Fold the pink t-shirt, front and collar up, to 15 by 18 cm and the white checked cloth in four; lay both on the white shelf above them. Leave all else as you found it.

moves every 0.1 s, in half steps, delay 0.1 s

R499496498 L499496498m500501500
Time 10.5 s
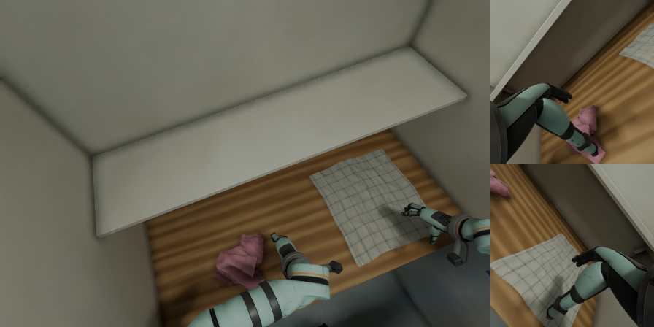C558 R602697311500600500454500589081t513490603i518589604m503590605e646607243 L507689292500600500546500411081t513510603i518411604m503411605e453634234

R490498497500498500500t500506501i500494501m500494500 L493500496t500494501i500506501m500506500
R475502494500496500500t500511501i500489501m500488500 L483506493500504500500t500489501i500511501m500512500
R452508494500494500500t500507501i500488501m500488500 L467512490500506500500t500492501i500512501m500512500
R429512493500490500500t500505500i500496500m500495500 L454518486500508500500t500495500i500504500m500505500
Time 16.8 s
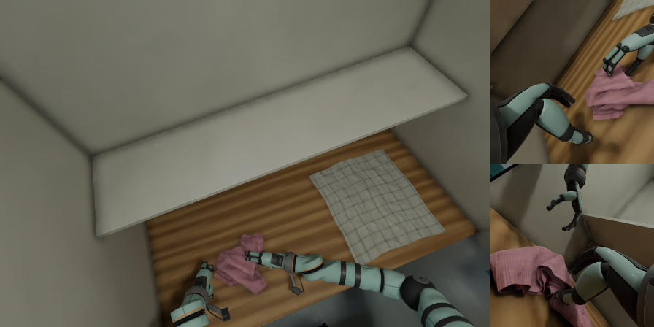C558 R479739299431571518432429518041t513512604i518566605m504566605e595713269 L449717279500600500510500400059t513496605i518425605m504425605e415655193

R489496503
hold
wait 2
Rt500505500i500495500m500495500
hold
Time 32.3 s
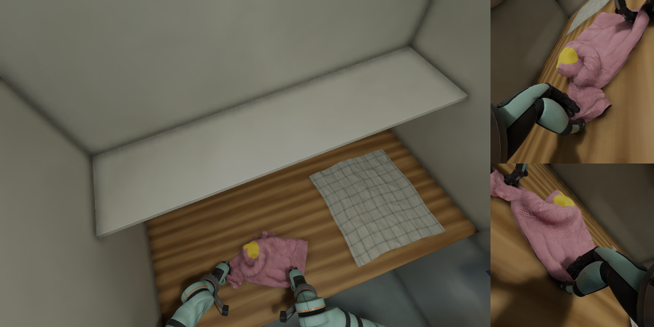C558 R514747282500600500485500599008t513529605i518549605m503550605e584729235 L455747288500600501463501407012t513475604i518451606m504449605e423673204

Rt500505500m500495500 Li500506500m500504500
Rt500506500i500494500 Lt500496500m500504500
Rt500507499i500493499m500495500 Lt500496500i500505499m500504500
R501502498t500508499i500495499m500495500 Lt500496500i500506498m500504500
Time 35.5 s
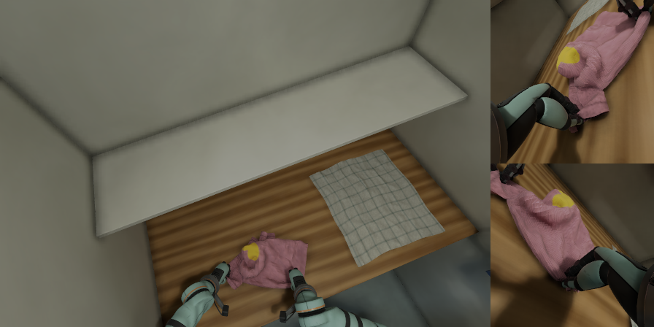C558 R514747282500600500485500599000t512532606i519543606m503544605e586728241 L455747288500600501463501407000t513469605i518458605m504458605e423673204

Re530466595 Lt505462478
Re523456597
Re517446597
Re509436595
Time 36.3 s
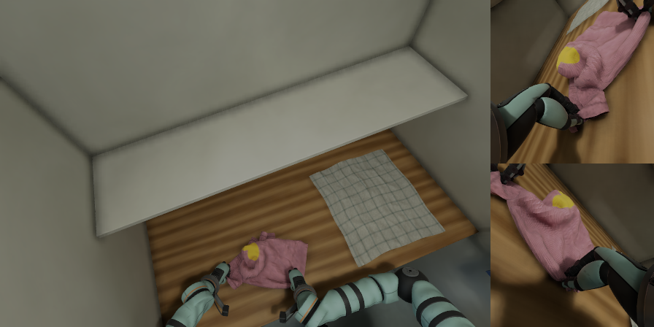C558 R514747282500600501485499599000t512532606i519543606m503544605e590705278 L455747288500600500464500407000t513469605i518458605m504458605e423672204

R504470501498494499500m501488493e502484513 L505460497500498500500
R504456499500492500500e504482514 L507444496499496502500
R504454499500490500500 L510440495
R506452502500490500500 L510442495498496499500
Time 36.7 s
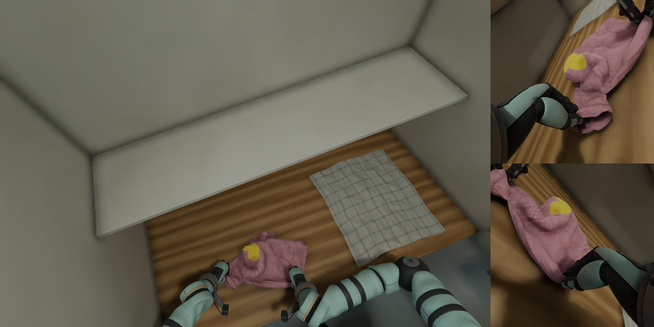C558 R514739283500600500478500598000t513532606i519543606m506544605e591701281 L456736288499600500466500406000t513468605i518458605m504459605e421666203

R508452502500490500500 L510442495500494500500
R508454502500490500500 L510442495500494500500
R510454501502490501500 L513444491501494498500
R514452502502490501500 L516444490502492499500
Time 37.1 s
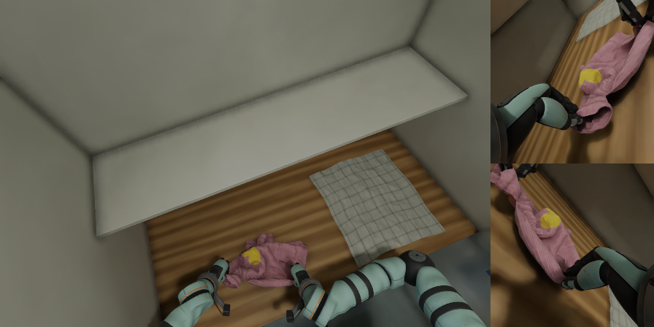C558 R516729283499600501471499596000t513532606i519543606m506544605e593697284 L458724287500600501470500405000t513468605i518458605m504459605e419659201

R515452505502490501500 L516444488502492501500
R517452505502490501500 L519444487502492501500
R519452506502490501500 L519446487502492499500
R522452504502490501500 L521446486502492499500
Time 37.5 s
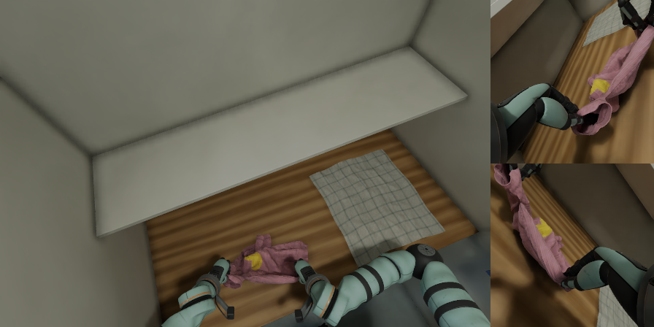C558 R519720285499600502464498593000t513532606i519543606m506544605e598691287 L461713285500600502476502403000t513468605i518458605m504459605e418653199

R522452504502490501500 L521444486500492500500
R522452504502490499500 L520446483500492500500
R522452504502492499500 L522446484502492499500
R520452504502492501500 L522444484502492499500
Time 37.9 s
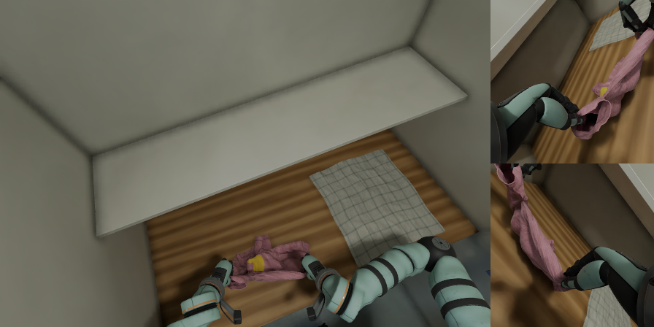C558 R524708286499600504457496590000t513532606i519543606m506544605e603684290 L466700281500600504483504402000t513468605i518458605m504459605e417646198

R518450503502490501500 L522446484502492501500
R518452503502490501500 L520448483502492501500
R518452503502492501500 L520448483502492499500
R518450501501492502500 L522446484502492499500
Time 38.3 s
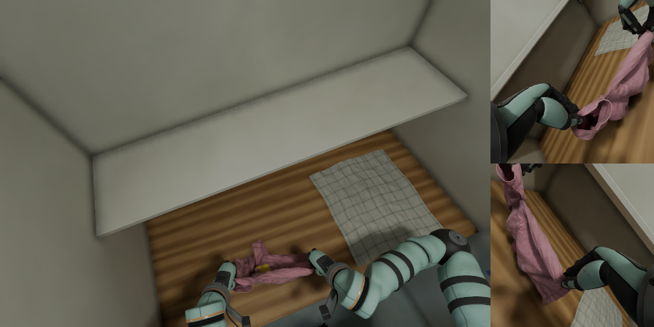C558 R527699287497600505451494587000t513532606i519543606m506544605e607676292 L470690278500600506489506401000t513468605i518458605m504459605e418639197

R516450501501492502500 L522446484502492501500
R518450501502492501500 L522448482500492500500e510462501
R519450499502492501500 L522448482502492499500e511462499
R517450499502492501500 L522448482502492499500e513462500
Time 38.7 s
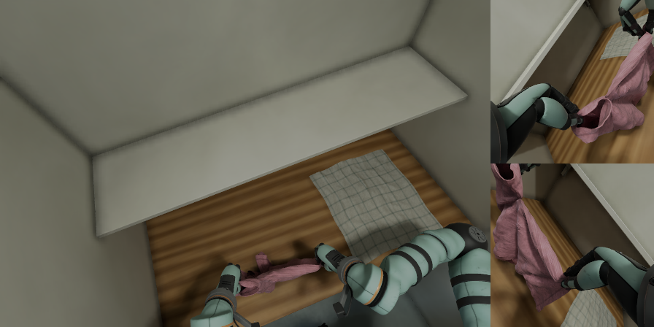C558 R531689288496600506446493584000t513532606i519543606m506544605e612669293 L475679275500600507495507400000t513468605i518458605m504459605e420631197

R517450499502492501500 L523448480502492501500e513462500
R519450499502492501500 L523450480502492501500e513466500
R517452499504492501500 L523452480502492501500
R515456498501494502500 L521454479502494501500
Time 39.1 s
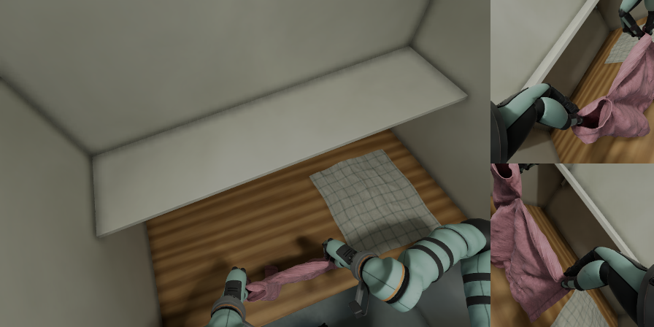C558 R536677288494600508440490579000t513532606i519543606m506544605e617662292 L480667270499600509502509400000t513468605i518458605m504459605e423622196

R511464499501496502500 L517464484502496499500
R507476498502496501500 L511478491
L504488495500498500500
R501496498
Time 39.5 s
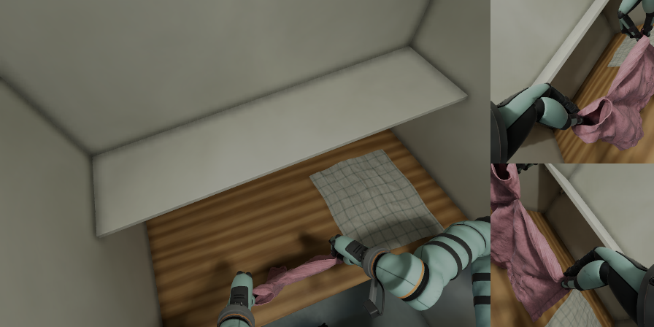C558 R537672288493599509438489578000t513532606i519543606m506544605e619658292 L483662268499599511504511401000t513468605i518458605m504459605e424619196

hold
hold
L501498496
hold
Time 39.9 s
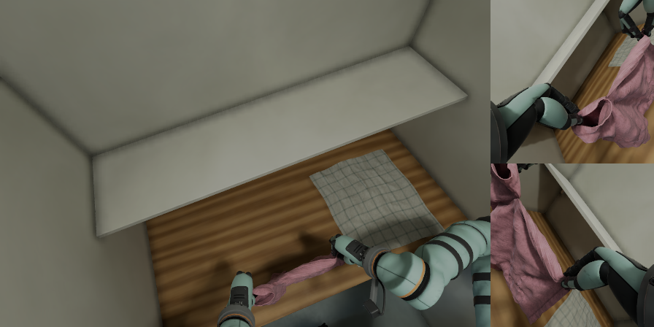C558 R537672289493599508438489578000t513532606i519543606m506544605e619658292 L483662268499599510505510401000t513468605i518458605m504459605e424619196

hold
Rt505540477
hold
hold
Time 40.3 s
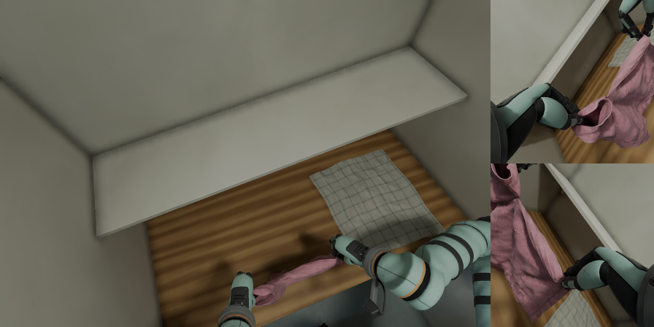C558 R537672289493599508438489578000t513532606i519543606m506544605e619658292 L483662268499599510505510401000t513468605i518458605m504459605e424619196

hold
hold
hold
hold
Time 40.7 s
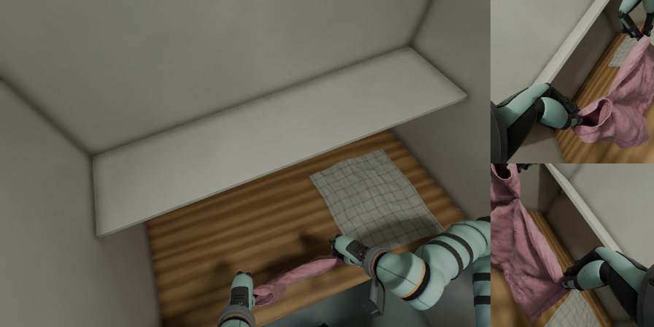C558 R537672289493599508438489578000t513532606i519543606m506544605e619658292 L483662268499599510505510401000t513468605i518458605m504459605e424619196

hold
R496504507e496520501 L495504509
R492514520502500501500e490540499 L491514522502500501500
R486528538503500503500 L485528537504500499500
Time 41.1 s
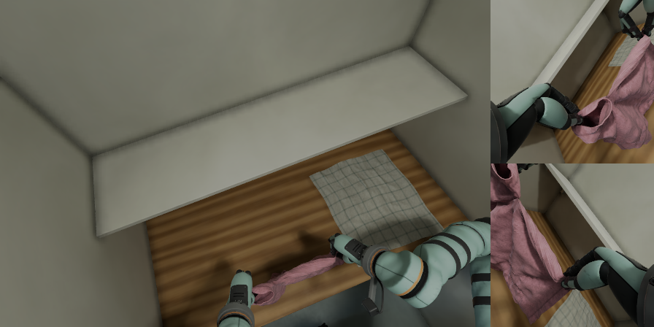C558 R536674291493599509438489578000t513532606i519543606m506544605e618662292 L482663271499599511505511401000t513468605i518458605m504459605e424620197

R481538549505500504500 L479540548506502500500i497524486
R480542552505500504500 L478544552506502500500
R480544551505500504500 L478544552506500500500
R481546549507500504500e485572481 L479544550508500500500
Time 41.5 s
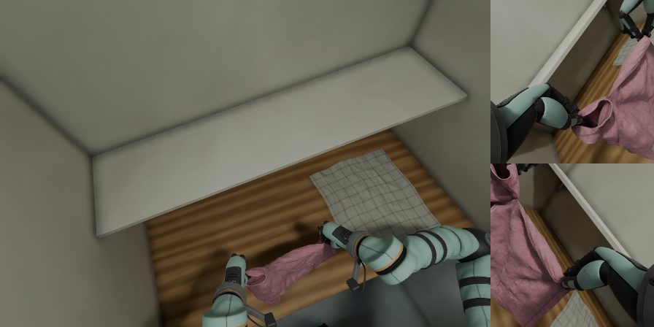C558 R531685304490599512438485577000t513532606i519543606m506544605e616677289 L476675285499599515504515401000t513468605i518458605m504459605e423629203

R481546549507500504500e484570478 L479546550508500500500
R483548549507500504500 L479546550508500500500
R483550549507500504500 L481546549508500500500
R481552549507500504500 L481548549508500500500
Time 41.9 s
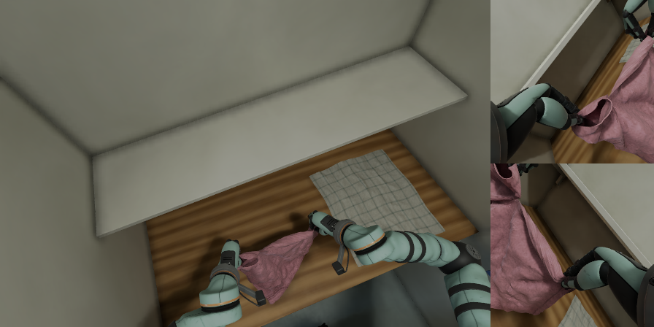C558 R528695315488598515439481577000t513532606i519543606m506544605e613690284 L472684295499598519504519402000t513468605i518458605m504459605e423639208

R482552547506500506500 L481550549508500500500
R482552547506500506500 L481550549508500500500
R482552545507500504500 L482550547508500500500
R485550542507500504500 L480550546508500500500
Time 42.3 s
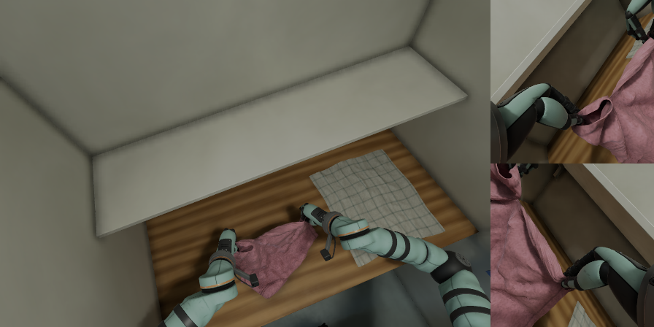C558 R524707326485597519440476576000t513532606i519543606m506544605e611697281 L468697306499597524504524403000t513468605i518458605m504459605e425650213

R486548540505500504500 L480552544508500500500
R484548539506500506500 L482552545508500500500
R484548539506500506500 L482552545508500500500
R486548538507500504500 L483554543508500500500
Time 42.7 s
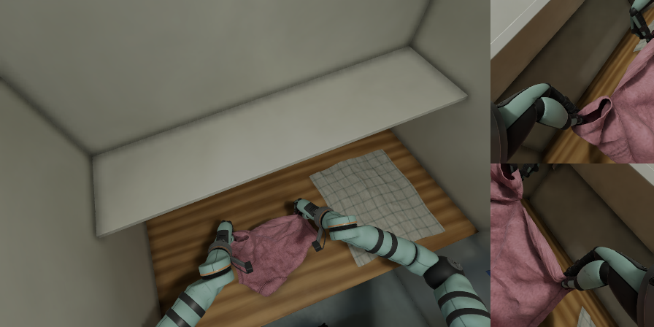C558 R520719335482596522441471575000t513532606i519543606m506544605e608701279 L463709317499596529504529404000t513468605i518458605m504459605e430660217

R487546536507500504500 L483554543508500500500e530540526
R486546533506500506500 L483554541508500500500e534540527
R488546534506500506500 L483556541508500500500e540544527
R488544532507500504500 L483556541508498500500e546544527
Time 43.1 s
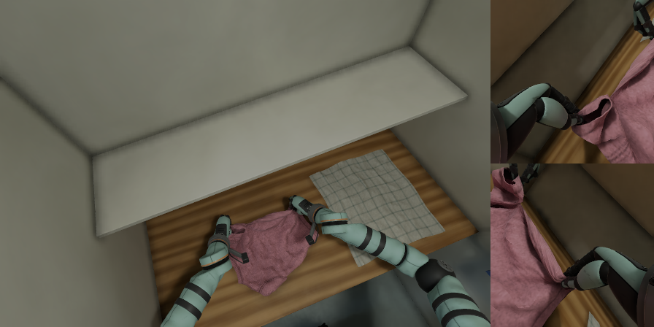C558 R517731344478594527442466574000t513532606i519543606m506544605e604704277 L459722327499594534504534406000t513468605i518458606m504459605e437669223

R489544530507500504500 L484556539508498500500e554542529
R487544528505500504500 L485556537508500500500
R490540526505500504500 L485552535508500500500
R495528517505500504500 L491540524
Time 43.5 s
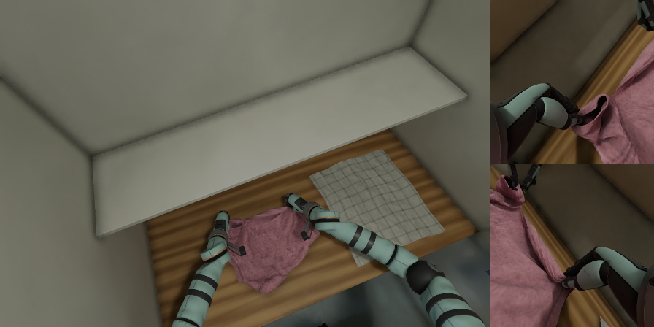C558 R514741351476592530443461572000t513532606i519543606m506544605e598705277 L456736336499592538504538408000t513468605i518458606m504459605e450677229

R497516510 L493518515504500501500
L498502506504500501500
R499498498 L501494498
hold
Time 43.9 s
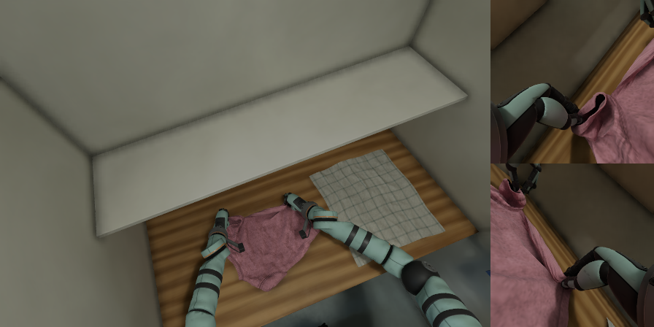C558 R514744352475592531443460572000t513532606i519543606m506544605e597706277 L455739339498592540503540408000t513468605i518458606m504459605e457678233

hold
hold
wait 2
R500494500
hold
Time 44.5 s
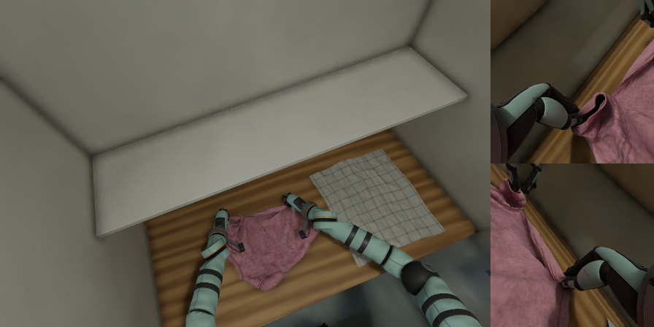C558 R514744352475592531443460572000t513532606i519543606m506544605e596705277 L455739339498592540504540408000t513468605i518458606m504459605e457678233

hold
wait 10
L502496492
R501494496501500502500 L508492488
R502490494505500504500 L509478484504498499500
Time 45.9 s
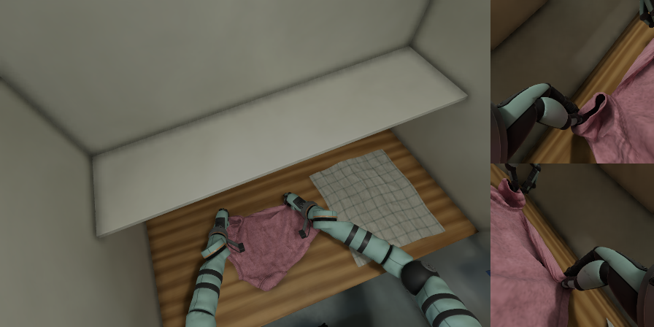C558 R514744353475592531443460572000t513532606i519543606m506544605e597706277 L455739339498592540504540408000t514468605i518457606m504459605e455679232

R503486490507498504500 L509464476508496500500
R503484489508498507500 L513456471510494501500
R507486490508500507500 L516466467512494502500
R508492488506500506500 L519482464510494501500
